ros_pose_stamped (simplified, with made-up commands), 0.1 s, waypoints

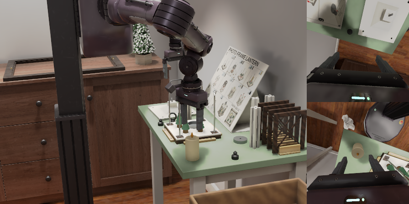R 289 -271 132, 0 0 -100, -43 90 0, 64. L 411 374 137, 0 0 -100, -97 -23 0, 110. Base. Camera -124 -1646 682, 19 93 -31, 98 -21 -4
right_pose: {position: {x: 0.2887, y: -0.2714, z: 0.1324}, orientation: {x: -0.222, y: 0.975, z: 0.002, w: 0.001}}
right_gripper: {position: 0.0645}
left_pose: {position: {x: 0.4109, y: 0.3738, z: 0.1366}, orientation: {x: -0.785, y: 0.619, z: 0.002, w: 0.001}}
left_gripper: {position: 0.1100}
base: {forward: 0.0000, left: 0.0000, turn_left: 0.000}

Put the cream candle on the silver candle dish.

right_pose: {position: {x: 0.2882, y: -0.2733, z: 0.1275}, orientation: {x: -0.221, y: 0.975, z: -0.002, w: 0.002}}
left_pose: {position: {x: 0.4119, y: 0.3747, z: 0.1355}, orientation: {x: -0.785, y: 0.619, z: 0.002, w: 0.001}}
base: {forward: 0.0011, left: -0.0005, turn_left: 0.000}
